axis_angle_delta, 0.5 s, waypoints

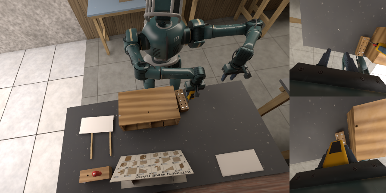R 412 117 245, 1 0 -100, 1 -100 0, 42. L 380 334 317, 0 0 -100, 0 -100 0, 44. Base. Camera 862 -168 1105, -49 -2 -87, 11 99 -8

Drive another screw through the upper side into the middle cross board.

right position: -0.3 0.0 -2.4; rotation: -0.38 0.93 -0.01 0.2; gripper: 3.2
left position: 0.0 0.0 -0.1
base: 0.0 0.0 0.0
